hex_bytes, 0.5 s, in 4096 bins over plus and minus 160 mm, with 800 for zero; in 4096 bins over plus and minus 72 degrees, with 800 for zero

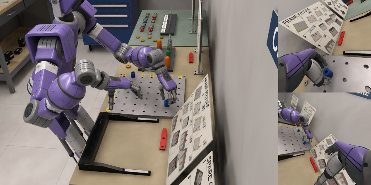R -94 680 977, 16 98 8, 88 -17 44, 96, tips 15 -12 123, 21 106 124, 4 106 125, -13 107 122. L 91 887 1262, 0 100 0, -60 0 80, 38, tips 15 -20 124, 24 -74 126, 6 -74 125, -10 -40 66. Base. Camera 924, -3 55 83, 100 6 0

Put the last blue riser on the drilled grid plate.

800800800800800800000800800800800800800800800800800800800635BDA70A800800800999800800800800800800800800800800800800800800800
